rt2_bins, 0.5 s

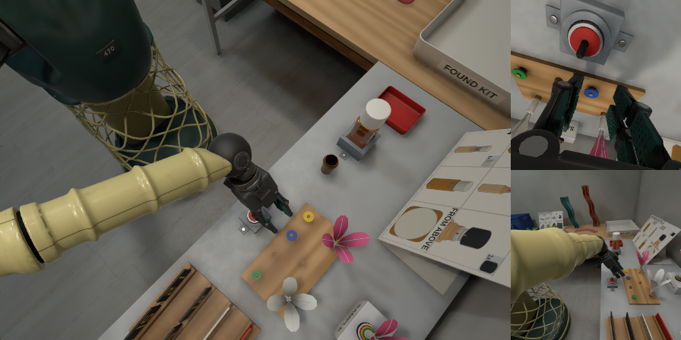R 780 -15 74, 53 0 -85, 1 100 1, 43. Camera 860 -122 784, -26 22 -94, 74 67 -5

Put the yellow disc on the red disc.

0 175 175 117 128 128 128 158
